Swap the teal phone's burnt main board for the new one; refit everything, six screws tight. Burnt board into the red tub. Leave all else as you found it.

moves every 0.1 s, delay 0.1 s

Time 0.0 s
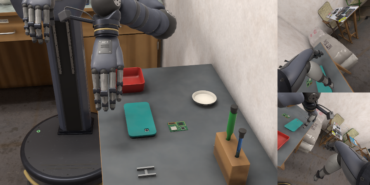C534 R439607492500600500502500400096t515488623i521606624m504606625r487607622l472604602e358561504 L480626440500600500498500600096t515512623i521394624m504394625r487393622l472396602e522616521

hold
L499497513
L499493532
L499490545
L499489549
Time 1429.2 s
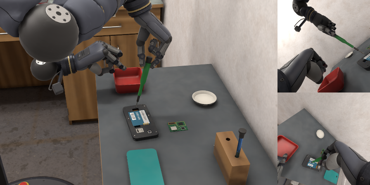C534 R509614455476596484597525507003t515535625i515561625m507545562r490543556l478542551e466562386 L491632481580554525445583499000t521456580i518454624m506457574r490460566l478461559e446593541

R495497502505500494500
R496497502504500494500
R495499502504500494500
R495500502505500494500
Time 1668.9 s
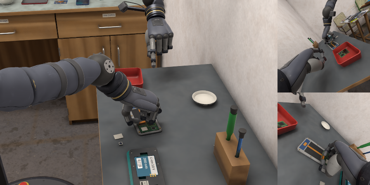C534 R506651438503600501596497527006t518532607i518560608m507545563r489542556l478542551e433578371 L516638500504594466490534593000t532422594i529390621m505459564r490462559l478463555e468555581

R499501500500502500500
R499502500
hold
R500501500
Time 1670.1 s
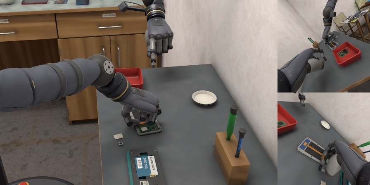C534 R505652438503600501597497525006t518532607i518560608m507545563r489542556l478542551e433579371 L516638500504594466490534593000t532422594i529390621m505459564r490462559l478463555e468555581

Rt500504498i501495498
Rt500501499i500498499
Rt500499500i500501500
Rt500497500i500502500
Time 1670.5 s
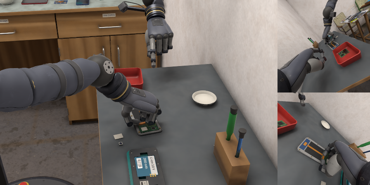C534 R505652438503600501597497525006t518532607i519560608m507545563r489542556l478542551e433579371 L516638500504594466490534593000t532422594i529390621m505459564r490462559l478463555e468555581

Ri500503500
Ri500504500m500499502r500499501l500499501
Rt500501500m500499505r501497503
Ri500501500m500499506r500498506l501498505
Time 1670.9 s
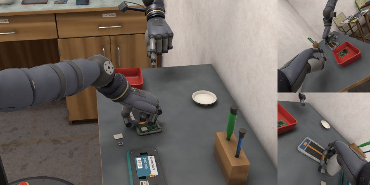C534 R505652438502600501597497525010t518529607i518563608m507545563r490542556l478542551e433579371 L516638500504594466490534593000t532422594i529390621m505459564r490462559l478463555e468555581

Ri499500499m500500506r500499505l501499503
Rm500500506l501499506
Rm500499505r500500502
Rr500500502l501499504
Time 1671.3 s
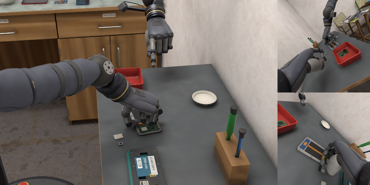C534 R505652438502600501597497525009t518530607i518564608m507544571r490540562l478540556e433579371 L516638500504594466490534593000t532422594i529390621m505459564r490462559l478463555e468555581

Rr500500502l500500502
R500499500m500500501r500500502l500500501
R500496500r500500502
R500494499
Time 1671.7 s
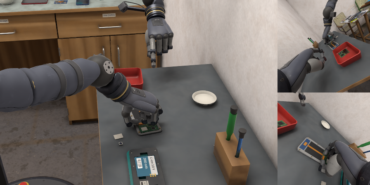C534 R505652438502600501597497525008t518530607i518564607m507543574r490540565l478539559e433579371 L516638500504594466490534593000t532422594i529390621m505459564r490462559l478463555e468555581

R500495499
hold
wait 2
Rt500505499i501495500
hold
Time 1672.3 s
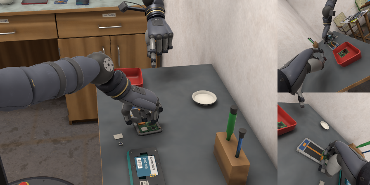C534 R505650438503600501597497525008t518530607i518564607m507543574r490540566l478539559e433578370 L516638500504594466490534593000t532422594i529390621m505459564r490462559l478463555e468555581

hold
Ri500495500
hold
Rt499501500i500495500
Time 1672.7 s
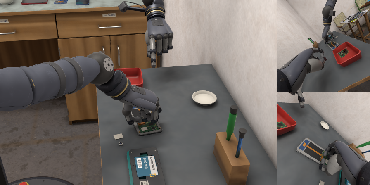C534 R505650438503600501597497525000t518535606i518558608m507543574r490540566l478539559e433578370 L516638500504594466490534593000t532422594i529390621m505459564r490462559l478463555e468555581

Rt500502500i501495500
Ri501495500
Rt500503500
Rt500503500i500498500
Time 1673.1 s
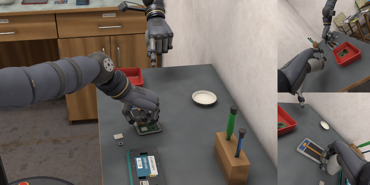C534 R505650438503600501597497525000t518537606i519553608m507543574r490540566l478539559e433578370 L516638500504594466490534593000t532422594i529390621m505459564r490462559l478463555e468555581

Rt500504500
Rt500504500
Rt500502500
Rt500502499i500497498m500500499r500501499l501500499
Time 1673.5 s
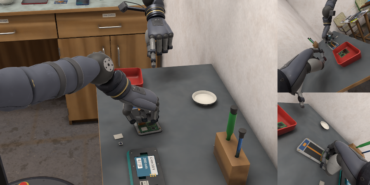C534 R505650438503600501597497525000t518540607i519552608m507543574r490540565l478539559e433578370 L516638500504594466490534593000t532422594i529390621m505459564r490462559l478463555e468555581

Rm500500497r500501498l501500498
Rr500500497l501500497
Rm500500497r500500497
Rm500500497r500500497l500500498
Rr500501498
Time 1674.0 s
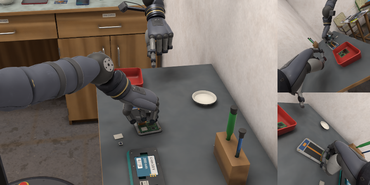C534 R505650438503600501597497525000t517540607i519551608m507543570r490540562l479540556e433578370 L516638500504594466490534593000t532422594i529390621m505459564r490462559l478463555e468555581

R500501500l500501499
R501503500
R501504500
R501502500
Rt500501499
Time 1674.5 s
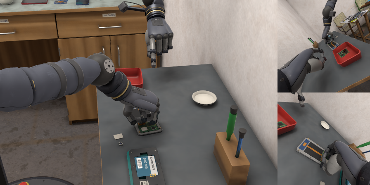C534 R506651438502600501597497525000t517540607i519551608m507543569r490541561l479540555e433579371 L516638500504594466490534593000t532422594i529390621m505459564r490462559l478463555e468555581

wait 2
R500501500
R500502500
hold
Rt501507496i501493496
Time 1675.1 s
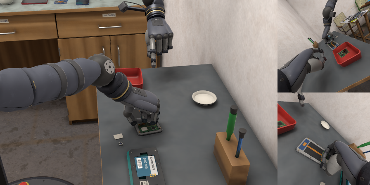C534 R506652438503600501597497525000t517539606i519551608m507543569r490541561l479540555e433579371 L516638500504594466490534593000t532422594i529390621m505459564r490462559l478463555e468555581

Rt502513492i503488492m500501498r500501499l500500499
Rt502515491i503486491m500500497r500501497l500500498
R500501500i503487491
R500502500m500500497r500501497l500501498
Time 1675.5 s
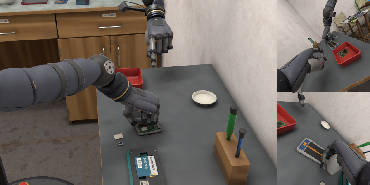C534 R506652438503600501597497525000t517540606i519550607m507544567r490542559l478541554e433579371 L516638500504594466490534593000t532422594i529390621m505459564r490462559l478463555e468555581

R500503500r500501498l500501498
Rm500501498r500501498
Rt503515491m500501498
Rl500500499
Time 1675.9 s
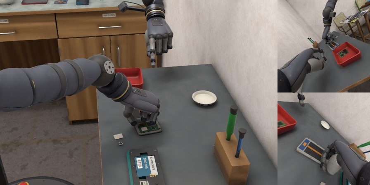C534 R506652438503600501597497525000t517540606i519550607m507545563r490543556l478541552e433579371 L516638500504594466490534593000t532422594i529390621m505459564r490462559l478463555e468555581

hold
hold
R500505500
R500506500
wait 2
R500506499
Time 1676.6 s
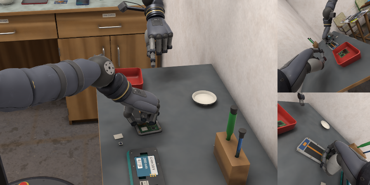C534 R506652438503600501597497526000t517540606i520550607m507545563r490543556l478541551e433579372 L516638500504594466491534593000t532422594i529390621m505459564r490462559l478463555e468555581

hold
R500505499
R500503500
R500501500
R500498500
R500495500
R500492500
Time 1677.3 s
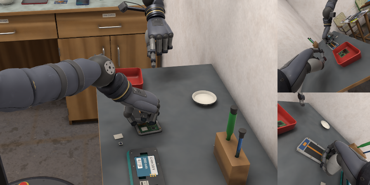C534 R506652438502600501597498526000t517540606i519550607m507545563r490543556l478541551e433579371 L516638500504594466490534593000t532422594i529390621m505459564r490462559l478463555e468555581

R500490500
R500489499
hold
R500498500
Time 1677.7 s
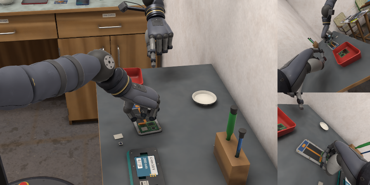C534 R506647438503600501597497525000t517540606i519550607m507545563r490543556l478541551e433578370 L516638500504594466490534593000t532422594i529390621m505459564r490462559l478463555e468555581

hold
Rt502511494i502491494m500501498r499501498l500501498
R499499499t501508495i501494495m500500498l500501499
R492498493500499500500t501502498i501500498m500499501r500499501l501499501
R483498486500498499500t500492501i498512500m499497507r500499504l500499504
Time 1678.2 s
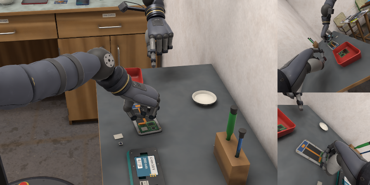C534 R505647438503600501597497526000t517540606i521550607m507545561r490544555l478542550e432577368 L516638500504594466490534593000t532422594i529390621m505459564r490462559l478463555e468555581

R478499482500498499500t499484500i495520501m499498509r500499508l501497509
R477500481500498499500t499483502i496519502m500498508r500498506e484487480
R477500481500498500500i498511501m500500506r500499504e484486480
R479502482500498500500t500496500m500501505r500500502
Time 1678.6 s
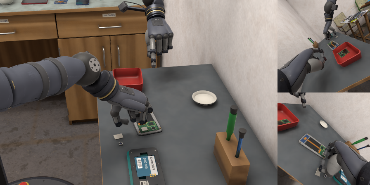C534 R496647430504600501596496529015t517525606i517569608m506542571r490541562l478539558e425572360 L516638500504594466490534593000t532422594i529390621m505459564r490462559l478463555e468555581

R485507488501498500500r500500502l501500501 L500500500
R492512493r500500502
R497509497i500499500
Rt500501500r500499501
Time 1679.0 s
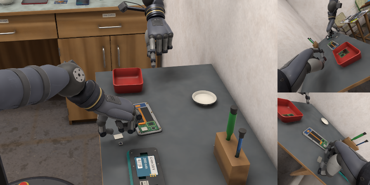C534 R491649426504600502595496531018t517524606i517571608m506543574r490541564l479539559e421571358 L516638500504594466490534593000t532422594i529390621m505459564r490462559l478463555e468555581

R500500500r500499501
hold
hold
R499503500499500500500
R499506501499499501500
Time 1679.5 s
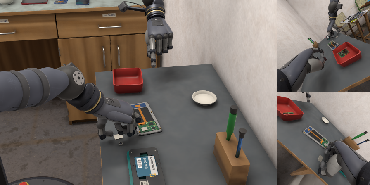C534 R490651426504600501595496531017t517524606i517570608m506543575r490540566l479539559e420571358 L516638500504594466490534593000t532422594i529390621m505459564r490462559l478463555e468555581

R499507501
R500505500
R500504501
R500503501
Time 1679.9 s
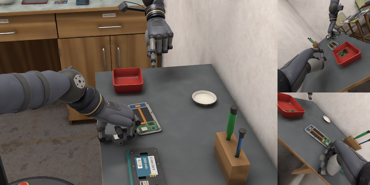C534 R490653426503600501595497531017t517524606i517570608m506543575r490540566l479539559e421572359 L516638500504594466490534593000t532422594i529390621m505459564r490462559l478463555e468555581

R500502500
hold
hold
Rt500503500i500495500
Rt500504500
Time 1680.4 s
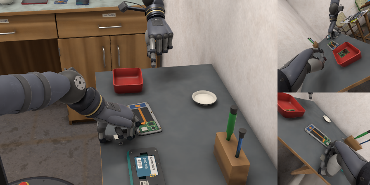C534 R490654426503600501595497531017t517524606i517570608m506543575r490540566l479539559e421573360 L516638500504594466490534593000t532422594i529390621m505459564r490462559l478463555e468555581

Ri500495500
Rt501503500i501495500
Ri501495500
Rt500502500i501495500
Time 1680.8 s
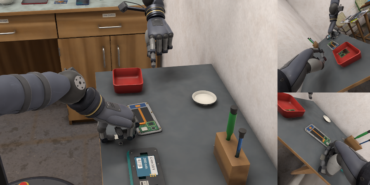C534 R490654426503600501595497531010t518529606i518563608m506543575r490540566l479539559e421573359 L516638500504594466490534593000t532422594i529390621m505459564r490462559l478463555e468555581

hold
Rt500501499i500498498m500500499
Rt500503498i500496497m500500497r500500498l500500498
Rt501505498i501495497r500500497
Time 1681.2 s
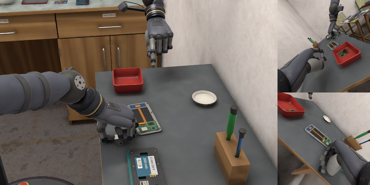C534 R490653426503600501595497531009t518529607i518562608m506543574r490540566l479539559e421572359 L516638500504594466490534593000t532422594i529390621m505459564r490462559l478463555e468555581

Rt500505498i501493498m500500497l501500497
Ri501493497m500500497r500500497l501501497
Rm500500497r500500497
Rm500500497l500500498
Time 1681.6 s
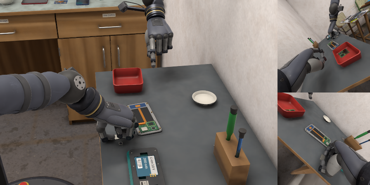C534 R490653426503600501595497531008t518530607i518562609m506543570r490540561l479540556e421572359 L516638500504594466490534593000t532422594i529390621m505459564r490462559l478463555e468555581

Rm500500497r500500497l500500498
hold
Rm500500497r500501497l500501498
hold
Rm500500497l500501498
hold
Rm500501498r500501499l500501499
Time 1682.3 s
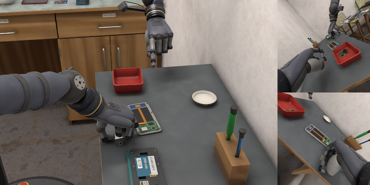C534 R490653426503600501595497531008t518530607i518562608m506544564r490541557l478541552e421572359 L516638500504594466490534593000t532422594i529390621m505459564r490462559l478463555e468555581

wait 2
R500500500r499501499l500501499
R500499500
R500497500
R500496500
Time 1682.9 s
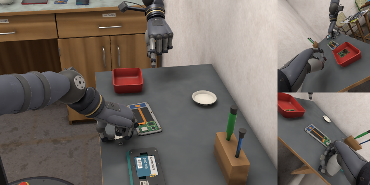C534 R490653426503600501595497531009t518530607i518562608m506545563r490542556l478542551e421572359 L516638500504594466490534593000t532422594i529390621m505459564r490462559l478463555e468555581

R500494500
R500493500
R500495500
hold
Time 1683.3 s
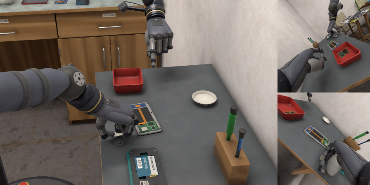C534 R490651426503600501595497532009t518530607i518562608m506545563r490542556l478542551e421571359 L516638500504594466490534593000t532422594i529390621m505459564r490462559l478463555e468555581

hold
R502494501
R506490503
R513492508500501500500
